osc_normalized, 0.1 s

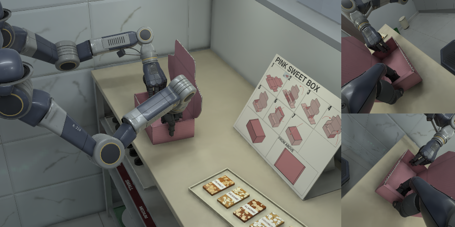R 568 -86 41, 5 -8 -100, 5 100 -8, 3, tips 15 37 123, 23 55 125, 5 55 122, -11 43 56, -22 42 51. L 584 136 42, 1 3 -100, 5 100 3, 5, tips 15 -36 123, 23 -55 125, 6 -56 124, -10 -44 55, -22 -41 51. Base. Camera 44 -1352 984, 32 78 -54, 92 -38 0

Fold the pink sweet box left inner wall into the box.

[0.000, 0.000, 0.000, 0.000, 0.000, 0.000, 1.00, 0.000, 0.000, 0.000, 0.000, 0.000, 0.000, 0.000, 0.000, 0.000, 0.000, 0.000, 0.000, 0.000, 0.000, 0.000, -0.002, 0.000, -0.020, 0.000, 0.000, 0.000, 0.99, 0.011, -0.005, -0.009, 0.000, 0.000, 0.000, 0.000, 0.000, 0.000, 0.000, 0.000, 0.000, 0.000, 0.000, 0.000, 0.000, 0.000, 0.000]
